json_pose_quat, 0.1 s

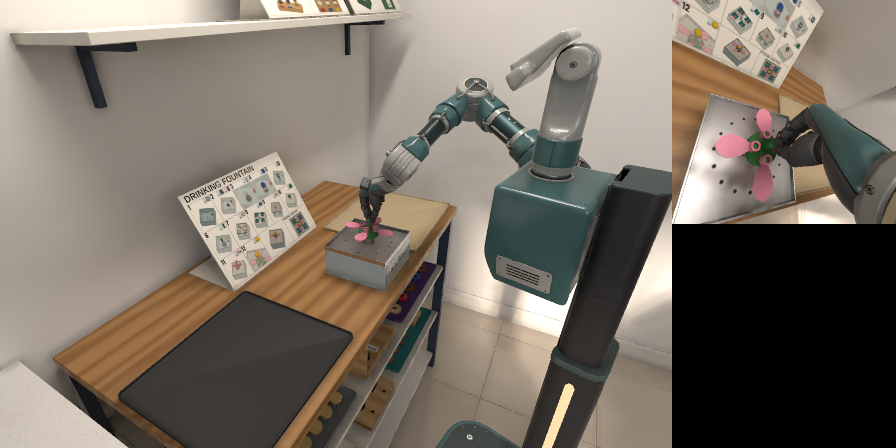R 484 0 1038, 1 -8 -100, 98 -20 2, 0, tips 15 42 124, 24 49 125, 6 49 125, -10 40 65, -21 39 59. Base. Camera -127 785 1565, 61 -63 -48, -73 -68 -3
{"arm": {"position": [0.484, 0.000, 1.038], "rotation": [0.032, 0.775, 0.630, -0.020], "gripper": 0.000, "thumb": [0.015, 0.042, 0.124], "index": [0.024, 0.049, 0.125], "middle": [0.006, 0.049, 0.125], "ring": [-0.010, 0.040, 0.065], "little": [-0.021, 0.039, 0.059]}, "base": [0.000, 0.000, 0.000]}

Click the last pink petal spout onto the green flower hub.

{"arm": {"position": [0.480, -0.001, 1.024], "rotation": [0.032, 0.775, 0.630, -0.021], "thumb": [0.016, 0.049, 0.122], "index": [0.023, 0.046, 0.124], "middle": [0.006, 0.047, 0.124], "ring": [-0.010, 0.040, 0.062], "little": [-0.021, 0.040, 0.056]}}
